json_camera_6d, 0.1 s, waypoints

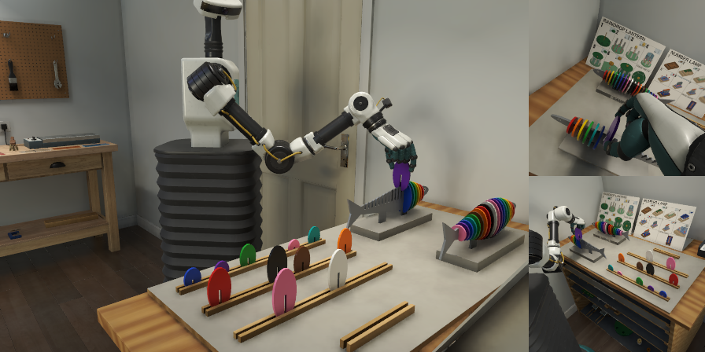R 415 -29 1241, 24 90 37, 62 15 -77, 32, tips 15 14 124, 15 77 126, 6 45 63, -10 42 56, -22 42 51. Base. Camera 439, -1 -98 -22
{"arm": {"position": [0.415, -0.029, 1.241], "rotation": [0.744, -0.414, 0.525, 0.624, 0.150, -0.767], "gripper": 0.032, "thumb": [0.015, 0.014, 0.124], "index": [0.015, 0.077, 0.126], "middle": [0.006, 0.045, 0.063], "ring": [-0.010, 0.042, 0.056], "little": [-0.022, 0.042, 0.051]}, "base": [0.000, 0.000, 0.000]}

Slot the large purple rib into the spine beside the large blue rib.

{"arm": {"position": [0.415, -0.013, 1.244], "rotation": [0.752, -0.411, 0.515, 0.614, 0.156, -0.773], "gripper": 0.017, "thumb": [0.015, 0.026, 0.123], "index": [0.016, 0.065, 0.124], "middle": [0.006, 0.045, 0.063], "ring": [-0.010, 0.042, 0.056], "little": [-0.022, 0.042, 0.051]}, "base": [0.000, 0.000, 0.000]}
